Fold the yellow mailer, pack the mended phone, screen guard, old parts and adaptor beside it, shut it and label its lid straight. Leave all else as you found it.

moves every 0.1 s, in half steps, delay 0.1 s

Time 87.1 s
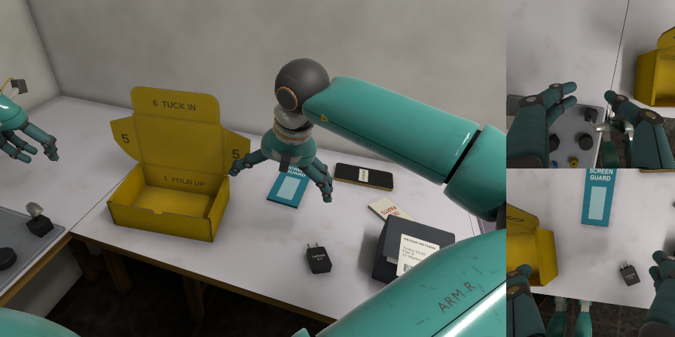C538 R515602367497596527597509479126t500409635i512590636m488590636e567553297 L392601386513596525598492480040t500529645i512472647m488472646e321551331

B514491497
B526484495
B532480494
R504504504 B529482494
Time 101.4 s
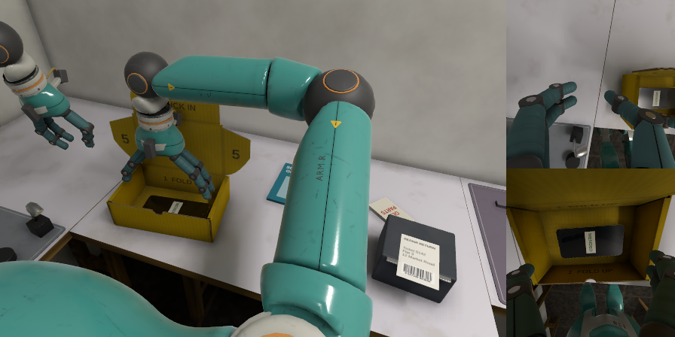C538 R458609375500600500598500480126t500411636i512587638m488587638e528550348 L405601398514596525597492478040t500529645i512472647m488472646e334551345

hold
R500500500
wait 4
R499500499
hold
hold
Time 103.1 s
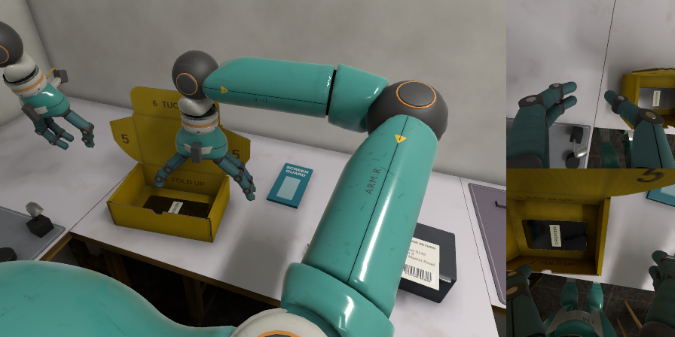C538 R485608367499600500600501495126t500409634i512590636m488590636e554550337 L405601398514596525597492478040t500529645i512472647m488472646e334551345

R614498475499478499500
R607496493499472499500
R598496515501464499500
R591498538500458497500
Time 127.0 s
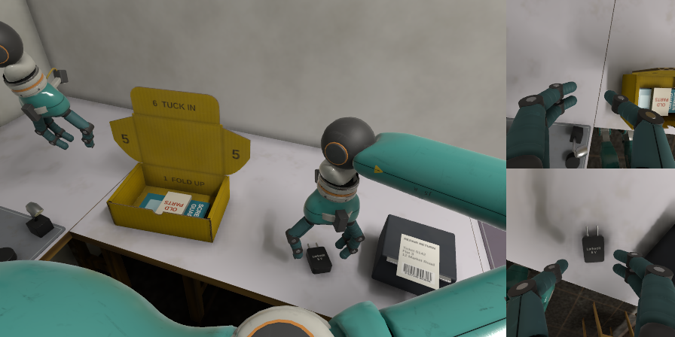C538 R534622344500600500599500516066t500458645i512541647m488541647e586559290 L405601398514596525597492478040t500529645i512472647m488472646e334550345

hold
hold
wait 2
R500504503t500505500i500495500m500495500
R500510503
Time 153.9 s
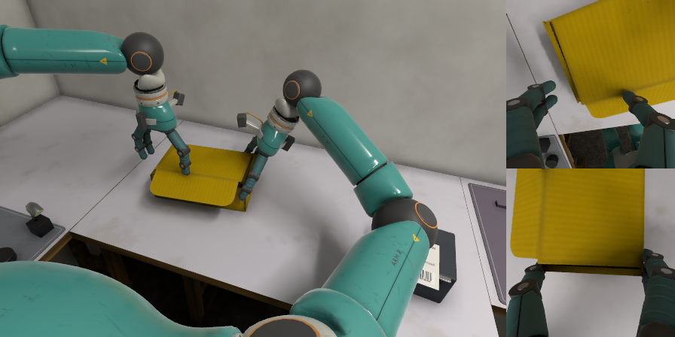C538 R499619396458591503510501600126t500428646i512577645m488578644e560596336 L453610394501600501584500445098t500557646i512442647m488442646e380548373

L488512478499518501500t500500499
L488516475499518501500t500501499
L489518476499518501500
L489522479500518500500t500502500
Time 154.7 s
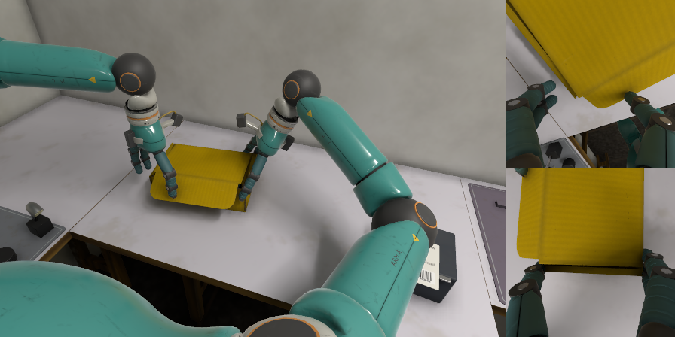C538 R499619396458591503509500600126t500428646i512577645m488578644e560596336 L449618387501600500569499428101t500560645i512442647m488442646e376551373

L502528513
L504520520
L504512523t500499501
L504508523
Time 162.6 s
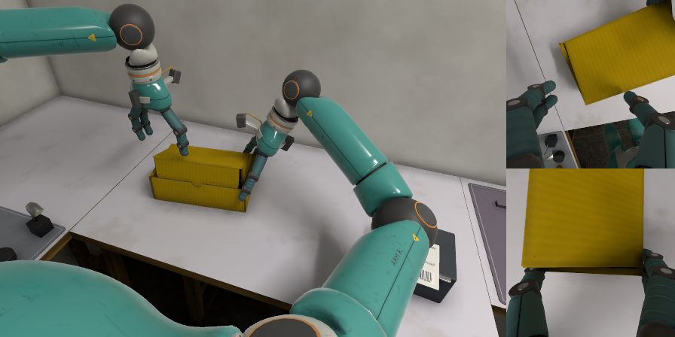C538 R499619395458591503509501600126t500428646i512577645m488578644e560596336 L453599399505600506584500445100t500558646i512442647m488442646e380544371

L505520518499500501500
L502516513
L502508507
hold
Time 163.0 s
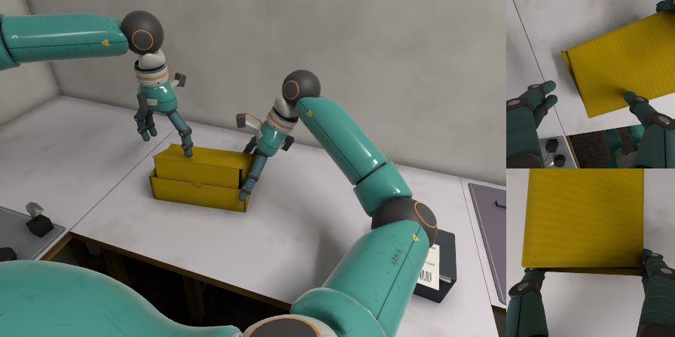C538 R499619395458591503509501600126t500428646i512577645m488578644e560596336 L454603402503600506584500445100t500558646i512442647m488442646e382546372

hold
L500500500
R500500500500500500500
hold
hold
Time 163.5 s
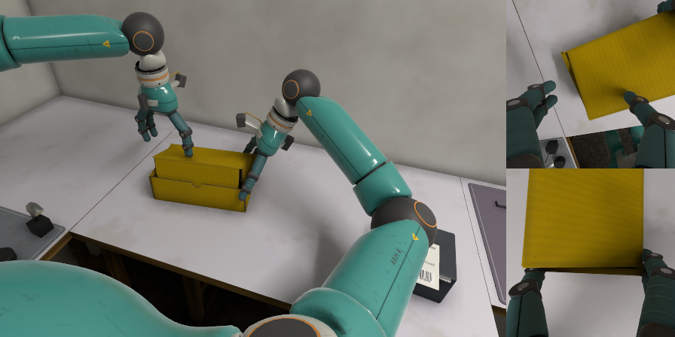C538 R499619395458591503509501600126t500428646i512577645m488578645e560596336 L454603402504600506584500445100t500558646i512442647m488442646e382546372

hold
R500502500t500525506i500474507m500484506 L498506496499498501500
R500504500503500500500t500510503i500489504m500493503 L500512492
Rt500499500i500501500m500501500 L498518487497498500500
Rt500498500i500502499m500502499 L498526485496496502500t500501500
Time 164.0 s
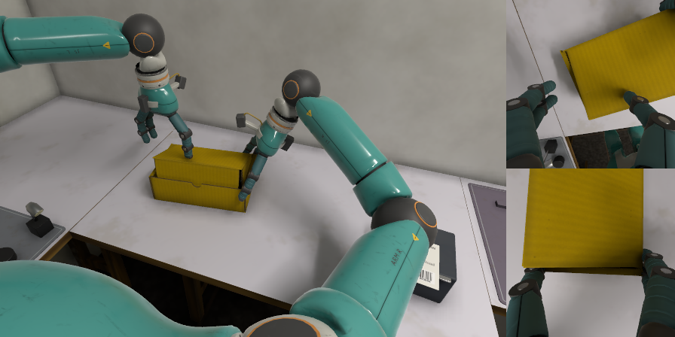C538 R499619395458591503509501600126t500427646i512577645m488578644e560596336 L454604401503600505584500446099t500558646i512442647m488442646e382547373

Rt500498499i500503498m500503498 L497532486494498503500
R500502503t500498499i500504497m500503497 L500532489496500504500
R500500503t500493496i500505496m500505496 L500528494497500503500t500501499
R501496501500502500500t500492496i500503498m500503498 L500524497
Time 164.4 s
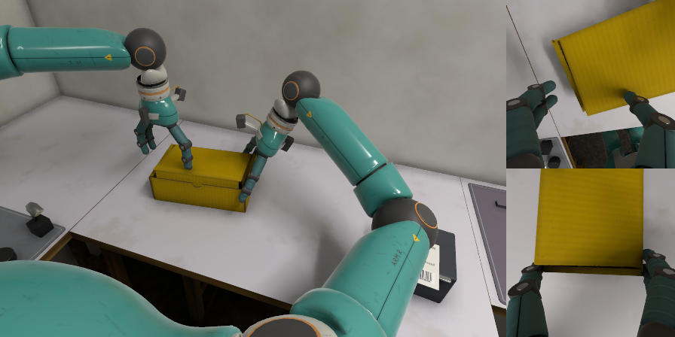C538 R499619396458591503509500600126t500422644i512581643m488582642e560596336 L453611398501600502585500448100t500559646i512442647m488442646e382550374

R510480501t500494496i500501499m500500501 L500524500499500501500t500501499
R517462499t500498499i500499501 L500522500t500501500
R521454498 L501518499499500501500
R521454498 L500514497
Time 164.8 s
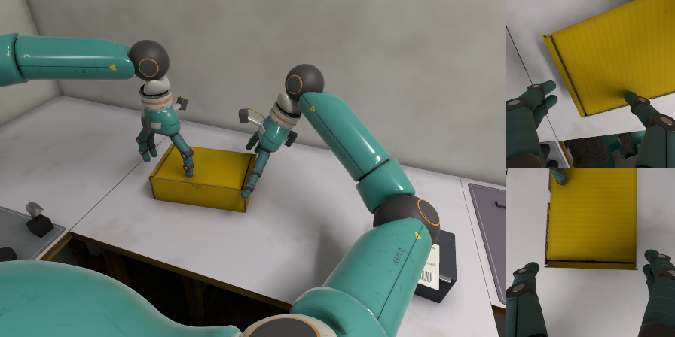C538 R501614396458591504510500600126t500416640i512583642m488583642e561592336 L453615398501600501585500448100t500559645i512442647m488442646e382552374

R517464499t500501500m500499500 L499512499
R511478500t500501500
R506490500 Lt500501501
hold
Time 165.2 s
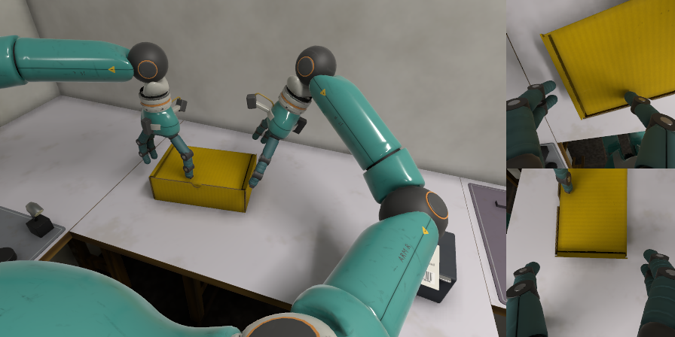C538 R504607395458591504510500600126t500417641i512582642m488582642e562589336 L453616398502600500585498448100t500559645i512442647m488442646e381552374

R501500501
L501512499500502506500
hold
hold
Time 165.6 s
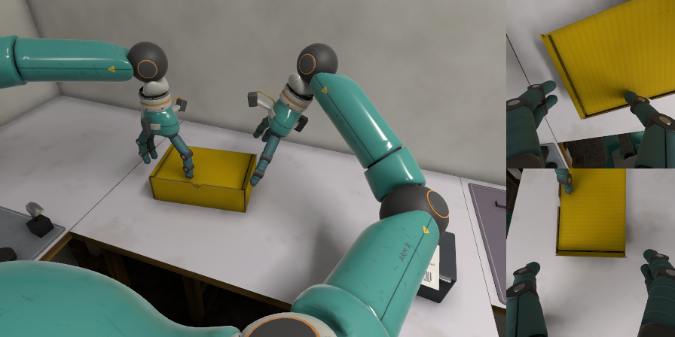C538 R504606395458591504510500600126t500417641i512582642m488582642e562589336 L453616398502600499585498448100t500559645i512442647m488442646e381552374

hold
hold
hold
R501502501
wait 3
R503498500506502497500t500507505i500491505m500491505 L500502497t500510500i500492500m500492500
R504494496512502492500t500511505i500487505m500488505 L500490497t500519499i500485500m500488501
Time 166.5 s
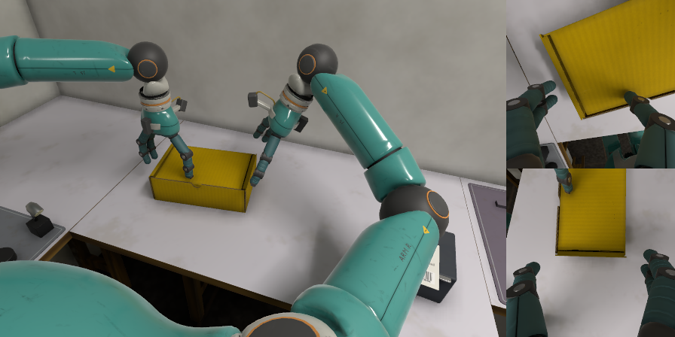C538 R505607395459591505510499599126t500418641i512581643m488581643e562589335 L453616398502600499585498448103t500561646i512440647m488441646e381552374

R508486491522504488500t500511504i500487504m500488504 L499476499501496501500t500518498
R509480487529508483500t500510501i500489501m500489501 L493462502500488497500t500509499m500491500
R511478485535508480500t500505500i500488500m500488500 L483464506498478493500t500500501
R512480487535508480500i500489500m500488500 L478472506495470487500t500497501e463488487
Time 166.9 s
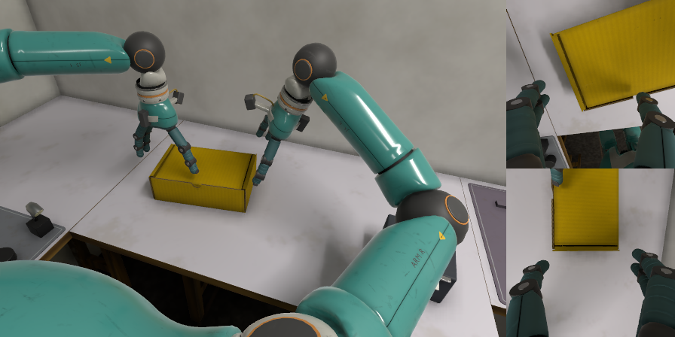C538 R507603393471592526513477596117t500431645i512565647m488565647e568587330 L451609398504600499589496455126t500577645i512427647m488428647e379550373

R510486490525506485500t500504500i500489500m500488500 L475480507494466486500e458490486
R505492491517504491500t500510500i500488500m500488500 L478482506495468487500
R503496497510502495500t500510500i500489500m500488500 L483486506495476490500
Rt500510500i500488500m500488500 L489490503498486493500
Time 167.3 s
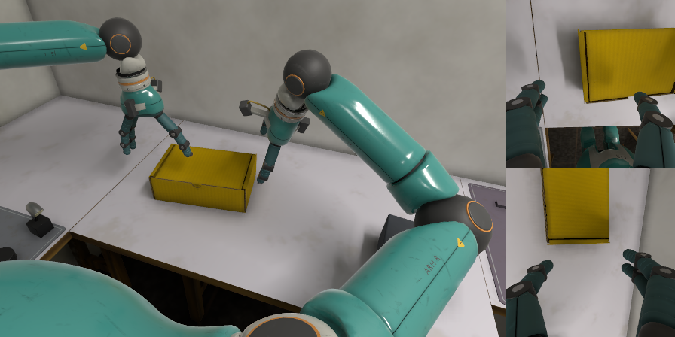C538 R509601392480589541514462591095t500439646i512551647m488551647e571585327 L447605400514599497596486477126t500574645i512427647m488427647e371548371

Rt500509500i500488500m500488500 L494496503498492496500
Rt500509500i500488500m500488500
Rt500509500i500488500m500488500
Rt500510500i500488500m500488500
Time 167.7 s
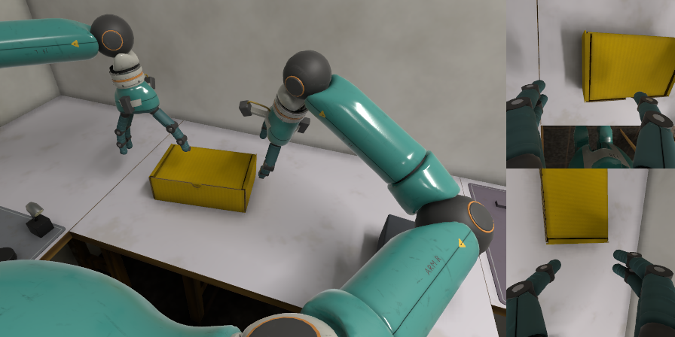C538 R509600392480589541514462591071t500449646i512538647m488537647e571585327 L446605400516599497597484481126t500574645i512427647m488427647e370549370

Rt500510500i500488500m500488500
Rt500510500i500488500m500488500
Rt500511500i500488500m500488500 B493499492
Rt500512500i500488500m500489500 B480496476
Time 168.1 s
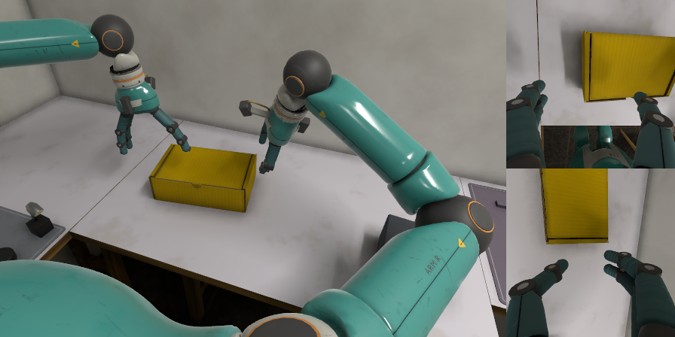C538 R510601391480589540515462591046t500461646i512524647m488524647e571585325 L447605400516599497597484480126t500574645i512427647m488427647e370549370

Rt500512500i500494500m500495500 B465494459
Rt500512500i500495500m500495500 L501494490 B453493445
Rt500513500 B446493437
Rt500505499i500497499 B444492435
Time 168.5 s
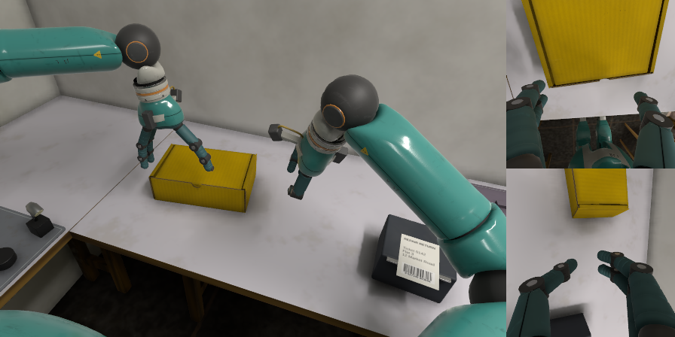C538 R527600361487589543529462588024t500475646i512517647m488517647e578585286 L467605378515599494592484465126t500574645i512427647m488427647e386549361

R497500500t500509497i500492497m500492497 B448493440
Rt500505500i500500499m500499500 B457494449
Rt500507498i500496499m500495498 B470495463
Rt500499501i500504501m500503501 L500504506500500500500 B485498481
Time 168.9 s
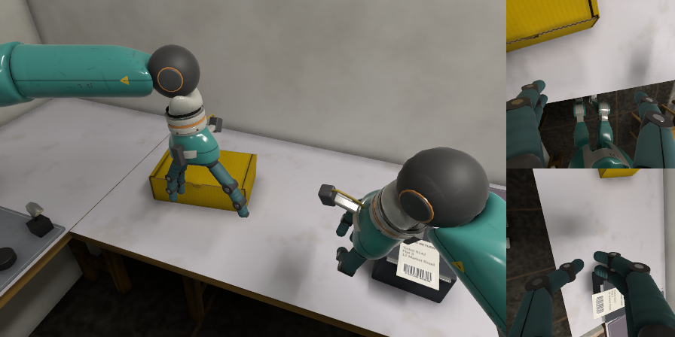C538 R539600326494589545542461582013t500483645i512513645m488513646e578585246 L483604353514599493586484451126t500574645i512427647m488427647e401549350

Rt500500501i500503501m500503501
hold
hold
hold
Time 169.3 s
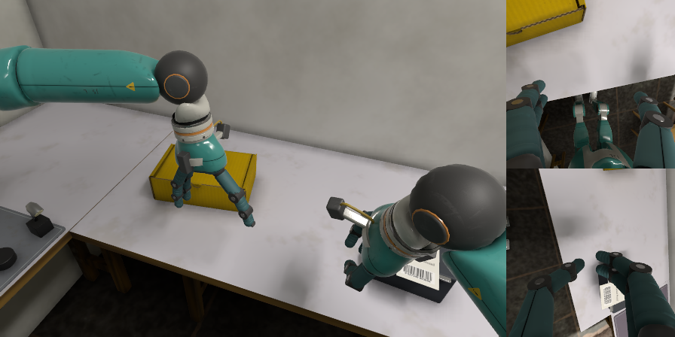C538 R540601326494589545543462582016t500483646i512516646m488515647e578585244 L483605354514599492585484450126t500574645i512427647m488427647e401549350

hold
hold
hold
R507502496504502496500 L489500512500498500500
R517506488508502491500 L477500528500494500500
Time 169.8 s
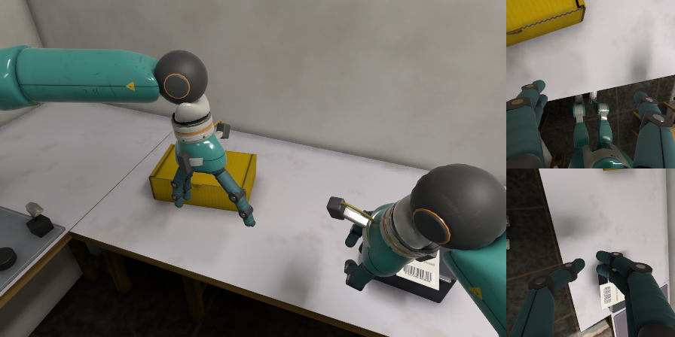C538 R540601326494589545543461582016t500483646i512516646m488516647e578585243 L483605354514599492585484450126t500574645i512427647m488427647e401549350

R532510478514504483500 L457500553500490500500
R544516470519508477500 L439500574500486500500
R551522468522508474500 L429498585499484499500
R550526473522508474500 L427498588499484499500e455508496
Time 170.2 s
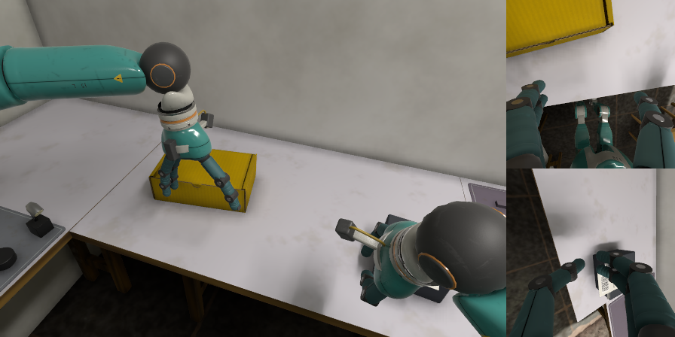C538 R548603321509583555539446574016t500483646i512516646m488516647e582586230 L473605366515599493589484458126t500574645i512427647m488427647e391551350

R545530481519508477500 L427500590500484500500e462504494
R542532487516506480500 L427500590500482500500
R538534492515504481500 L434502589500484500500
R532532495514504483500 L442506586500484500500
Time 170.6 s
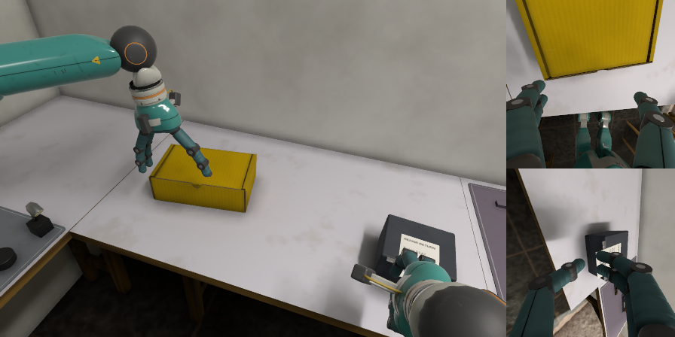C538 R559609317526571565532430564016t500483646i512516646m488516647e583588217 L457605386516599494594483470126t500574645i512427647m488427647e385553349

R524522498511504488500 L455510581500486500500
R515514498507502493500 L466514578500488500500
L477516574503490500500
L484518567503490500500
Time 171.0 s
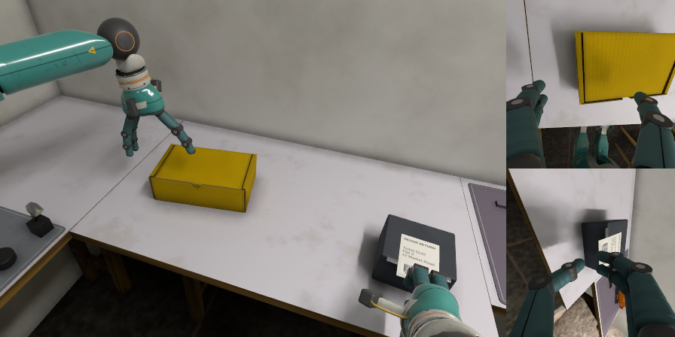C538 R564614316533564569527423558016t500483646i512516646m488516647e583589213 L447607404517598496596483479126t500574645i512427647m488427647e389557351

R500500500 L489514550500492500500
L494508533
L496502516
L499502504
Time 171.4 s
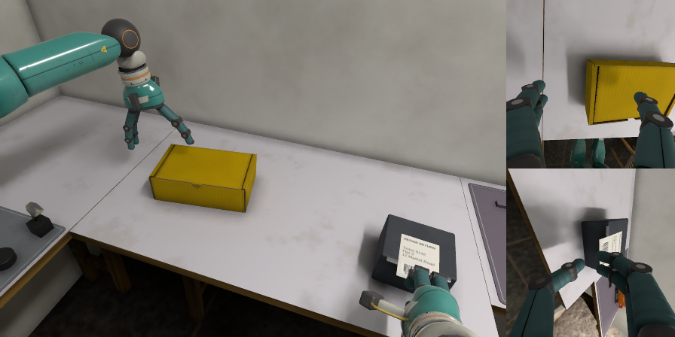C538 R564614317533564569527423558016t500483646i512516646m488516647e583589213 L445609414517598496597483483126t500574645i512427647m488427647e396559353

hold
hold
R503500503
R504500507
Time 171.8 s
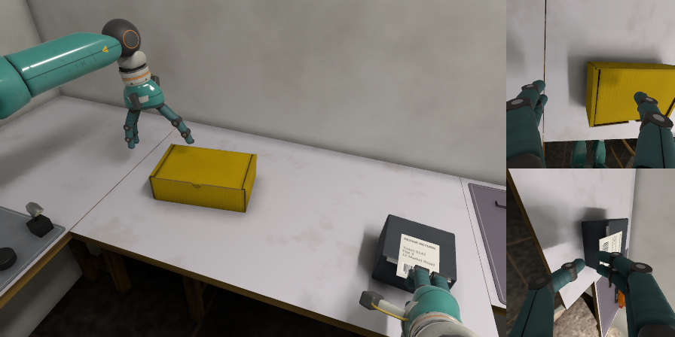C538 R564614317533564569527423558016t500483646i512516646m488516647e583589213 L445610414517598497597483483126t500574645i512427647m488427647e396559353

R508502515
R511502521
R512502525
R514502526
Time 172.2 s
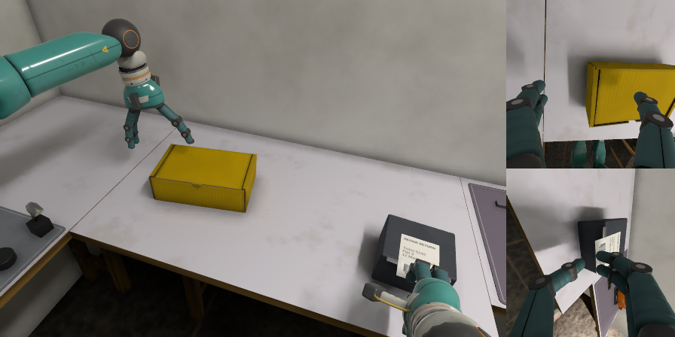C538 R566614321532564569527424558016t500483646i512516646m488516647e583590216 L445610414517599497597483483126t500574645i512427647m488427647e396559353

R512502522
R509500514
hold
hold
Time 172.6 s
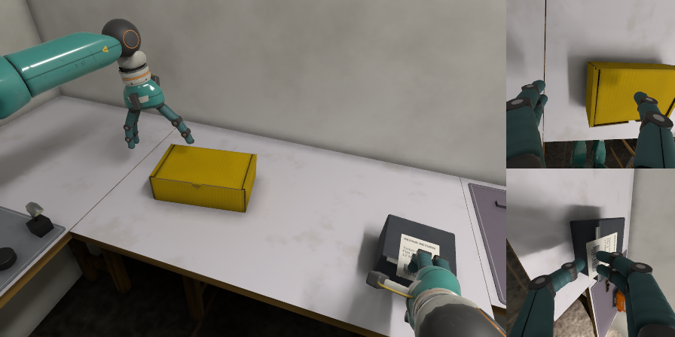C538 R568614324533564569527424558016t500483646i512516646m488516647e583592219 L445610414517598497597483483126t500574645i512427647m488427647e396559353

R500500500
hold
Rt500505500i500497500m500496500
R500498500i500496500m500495500
Rt500505500m500495500
R500498500t500505500i500496500m500495500
R500498500t500505500i500496500m500495500
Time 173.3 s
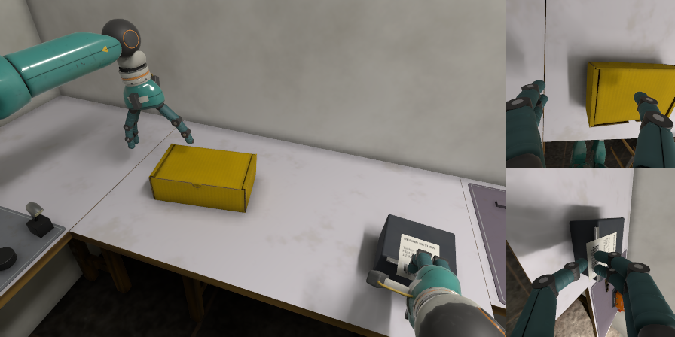C538 R568614324533564569527423558007t500488646i512513646m488511647e583591219 L445610414517598497597483483126t500574645i512427647m488427647e396559353

Rt500505500i500496500m500495500
R500496500t500505500i500496501m500497500
Ri500496500m500499499
R500496500t500501499i500498500
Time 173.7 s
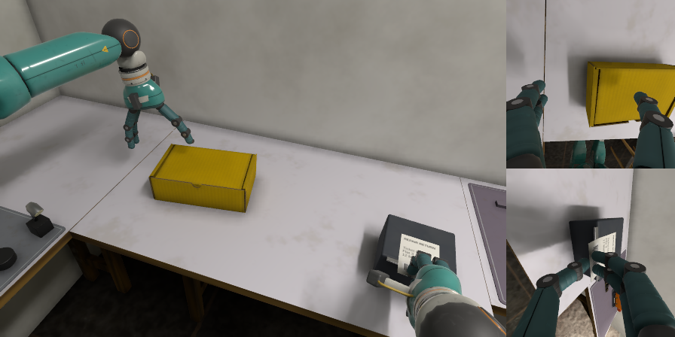C538 R568613324533564569527423558001t500491646i512509647m488509648e583591219 L445610414517598497597483483126t500574645i512427647m488427647e396559353

R499492499t500504498i500497499m500494498
R497484494t500505497i500496498m500493498
R492476485t500506497
R488472472t500505498m500496499
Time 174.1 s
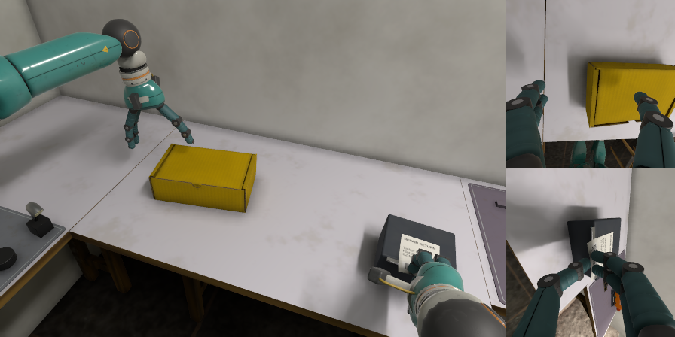C538 R567611323533564569527424558000t500493645i512508647m488507647e583589218 L445610414517598497597483483126t500574645i512427647m488427647e396559353

R482470458i500496498
R474470451500498500500
R466468466500494500500
R457468487500492500500
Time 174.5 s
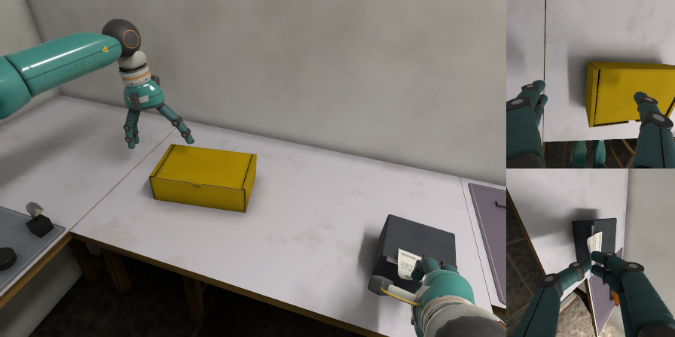C538 R562604314532564570526423558000t500493645i512508646m488507647e584583213 L445610414517598497597483483126t500574645i512427647m488427647e396559353

R448468517500488500500
R439470542500486500500
R437474556499486501500
R436478563500486500500
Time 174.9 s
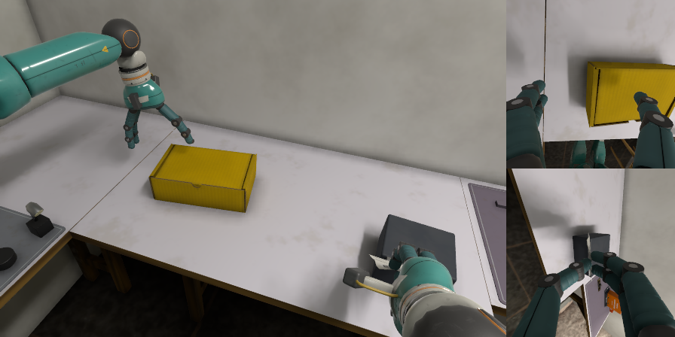C538 R550597320525564572521423561000t500493645i512508646m488507647e582585228 L445610414517599497597483483126t500574645i512427647m488427647e396559353

R435486573500488500500
R435492582500492500500
R435498587500494500500
R435500587500494500500
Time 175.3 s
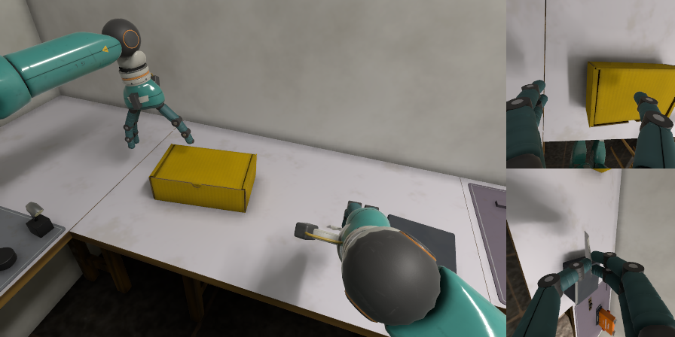C538 R536595336520565574516424563000t500493645i512508646m488507647e575587251 L445610414517599497597483483126t500574645i512427647m488427647e396559353

R435500587503494500500
R437500589503496500500
R437502589500496500500e436502577
R434502589500494500500
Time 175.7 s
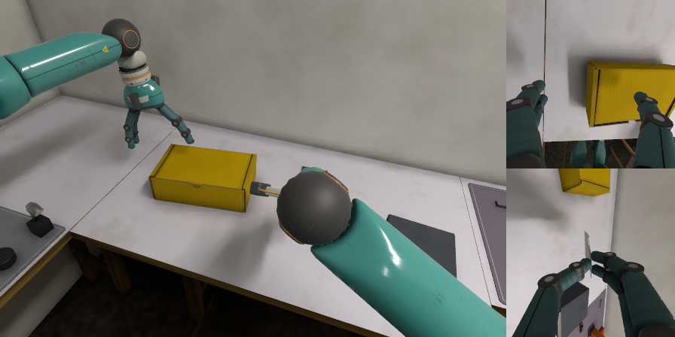C538 R522595356517564574514424563000t500493645i512508646m488507647e562587269 L445610414517599497597483483126t500574645i512427647m488427647e396559353

R434502586
R431500583501496501500
R425502578501496501500
R420504571
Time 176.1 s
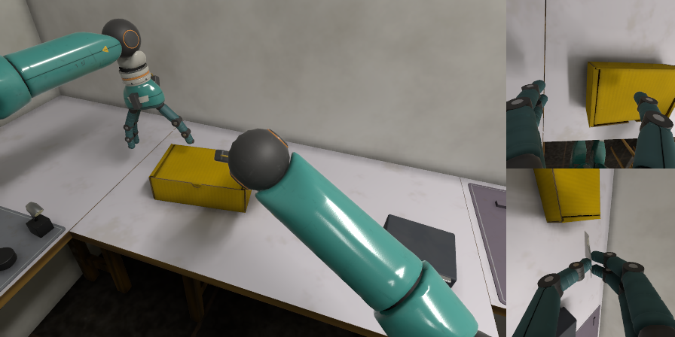C538 R507595375514565575512424564000t500493645i512508646m488507647e546584283 L445610414517599497597483483126t500574645i512427647m488427647e396559353

R416504564e411494546
R412506557501498501500
R407508553
R410508550
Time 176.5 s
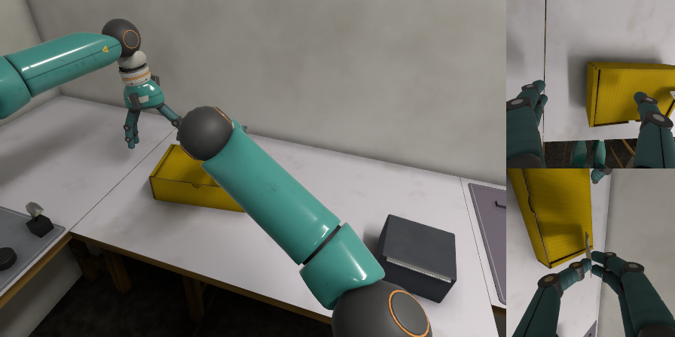C538 R488597389514565575511424564000t500493645i512508646m488507647e525581293 L445610414517599497597483483126t500574645i512427647m488427647e396559353

R426512538
R448520523
R475526507
R491530495
